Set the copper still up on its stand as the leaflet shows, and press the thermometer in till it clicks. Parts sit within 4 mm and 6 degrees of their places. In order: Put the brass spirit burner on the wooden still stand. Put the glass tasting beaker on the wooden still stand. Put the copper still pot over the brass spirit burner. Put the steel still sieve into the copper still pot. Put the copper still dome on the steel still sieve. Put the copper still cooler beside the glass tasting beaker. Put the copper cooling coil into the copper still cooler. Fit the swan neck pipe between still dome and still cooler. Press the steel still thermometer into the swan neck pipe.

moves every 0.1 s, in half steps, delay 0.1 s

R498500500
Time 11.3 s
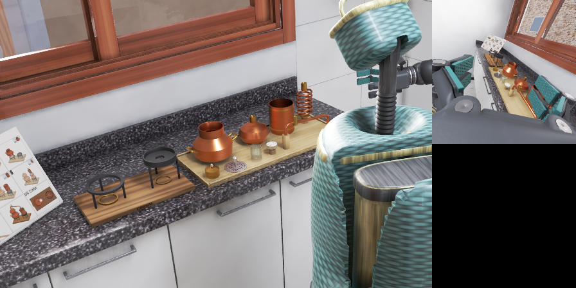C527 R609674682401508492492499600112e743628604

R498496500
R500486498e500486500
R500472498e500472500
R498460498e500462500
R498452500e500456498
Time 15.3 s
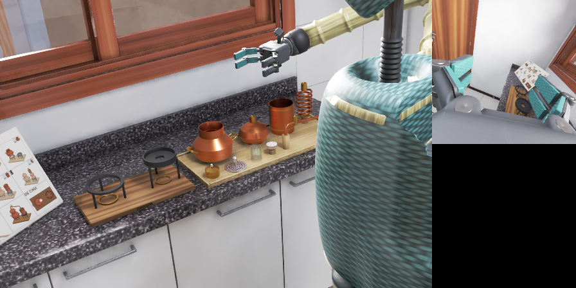C527 R509638650427508432431499573112e662593674

R504500499 B497500527
B499500515
R502500502
R502498502
R502498500
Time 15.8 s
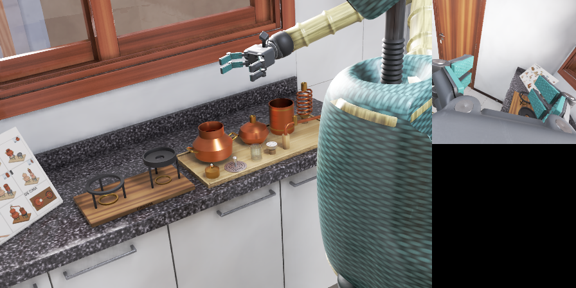C527 R502638645431508428428499569112e655593677

hold
hold
hold
R496500501500502500500
R489500504500504500500
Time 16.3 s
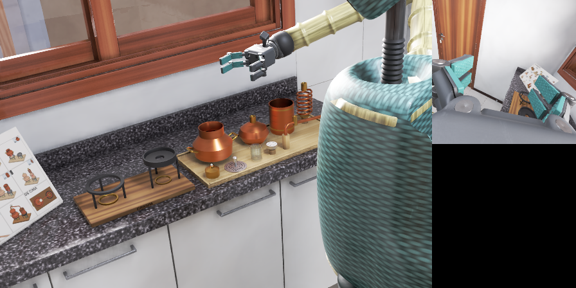C527 R502638646430508429428499570112e655593677

R481498506502508500500
R473500510502510500500
R466500513502514502500
R459502519504518501500
R453504522504520499500
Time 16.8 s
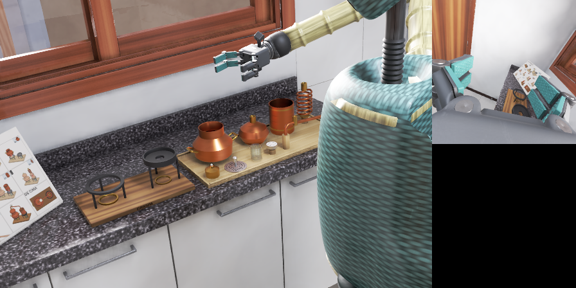C527 R494639649423509437436497577112e651593678

R450506525505522497500e474490503
R446510527507526494500e472488502
R443512530507528494500e470494504
R441518531507528493500e467498507
R440524537508530490500e465496507
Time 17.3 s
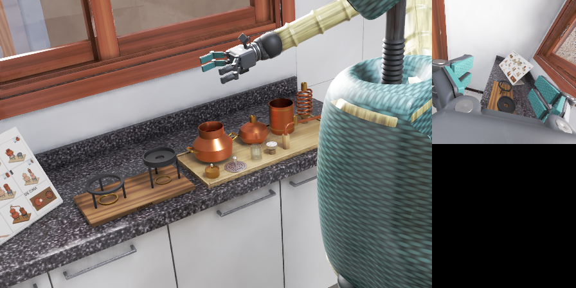C527 R479642657411516456455495589112e643591679

R445530538510532488500e465502509
R448536537511532483500
R452542532510530480500
R457548529509528476500
R467554527511528473500e456502507
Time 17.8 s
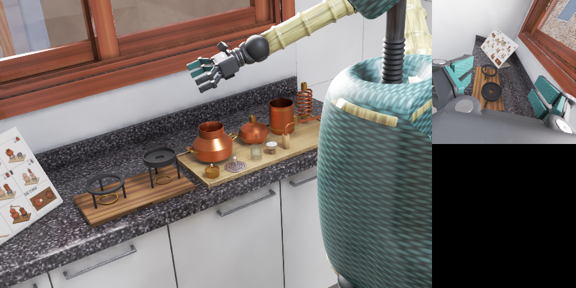C527 R465653668407534484480492598112e631591681

R474560522510526469500e457508509
R480564514509524465500e451510508
R489568506508520462500e448510507
R498568502506518460500e453514508
R504562499502518461500e453516508
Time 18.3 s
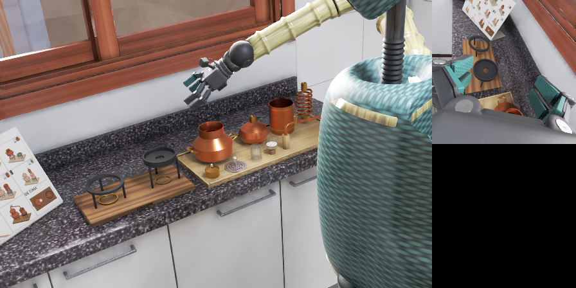C527 R461670671422563505496487599112e618593683

R505556497496520462500e451520508
R507548496490522463500e453524508
R511544494488522464500e457528509
R516540489488520464500e457530509
R521534481488518464500e458528507
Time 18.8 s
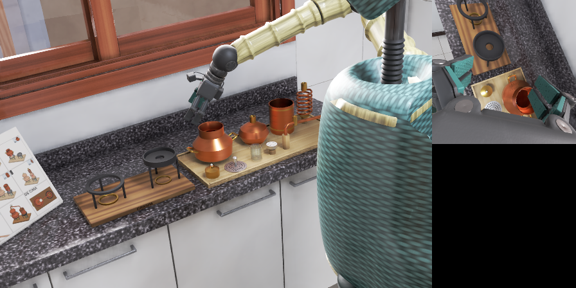C527 R464684670450586512512494599112e606601686

R524530477489516466500e462528506
R526524476489514468500e464530505
R522518479488514470500e466530505
R518514486488518474500e468532504
R515508493489520476500e475532505
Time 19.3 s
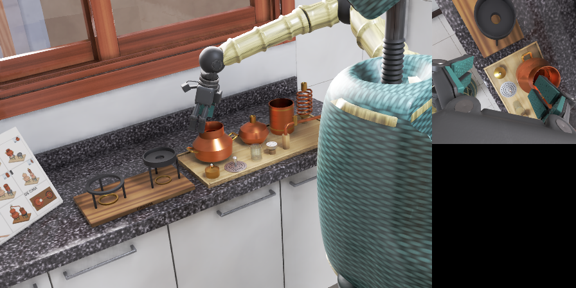C527 R471690665479597507526499596112e597609688

R514504497490520480500e478530504
R512502500492520481500e480528504
R510502500494518483500e484524503
R508500498495514487500e488520502
R508500498496510491500e492514502
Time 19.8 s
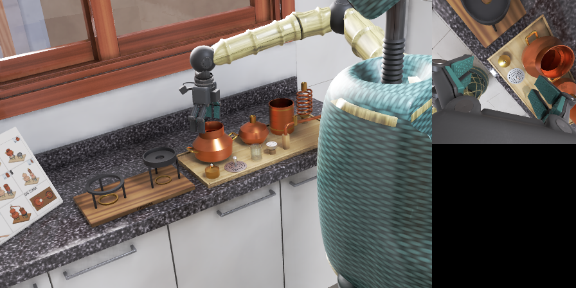C527 R474691665496600501543500590112e593617689

R506500499496506493500e494510501
R504500497499504494500
hold
R500500500500502500500
hold
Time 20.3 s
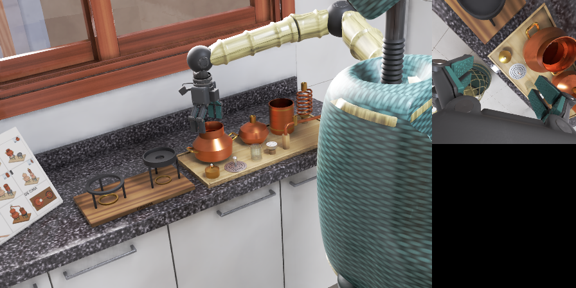C527 R475691665500600500546500589112e592618689

R500498498
hold
R500500500
R502502500500500500460
R500510500500500500460
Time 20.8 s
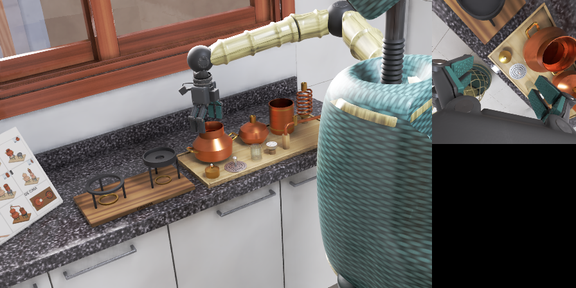C527 R475691665500600500546500589111e592618689

R498522502500500500460
R498544502500500498460e493526504
R498564502500500500462
R500584502
R500592502500498500500
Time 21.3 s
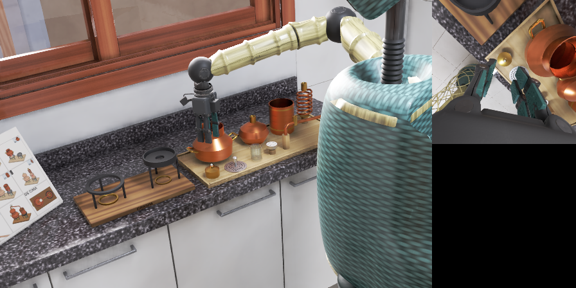C527 R475705666500600500546500589034e590625690

R500588500
R500572498
R502552498e492530502
R502530498
R500512498
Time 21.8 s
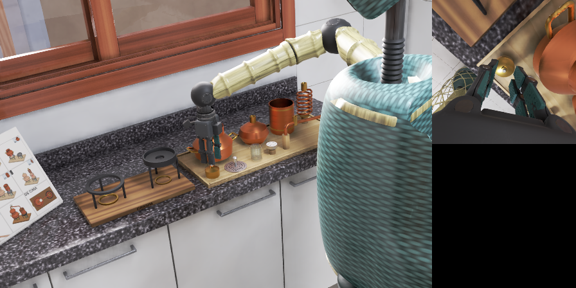C527 R475723666500600500546500589034e588633690

hold
hold
hold
hold
hold
R500510500
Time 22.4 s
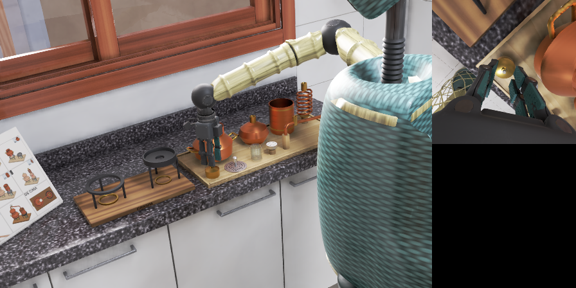C527 R475723666500600500546500589034e588633690

R498520500
R500524500
R500520500502502500500
R500512500
hold
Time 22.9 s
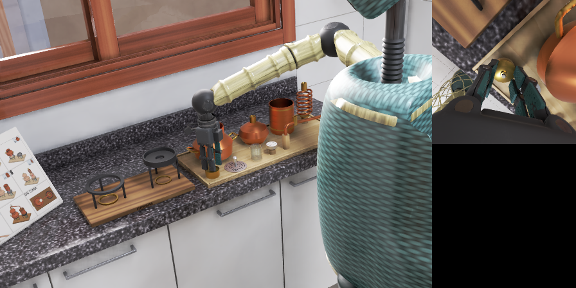C527 R475728666501600500546499589034e587635690

hold
R500498500500500500466
R500498498
hold
hold
hold
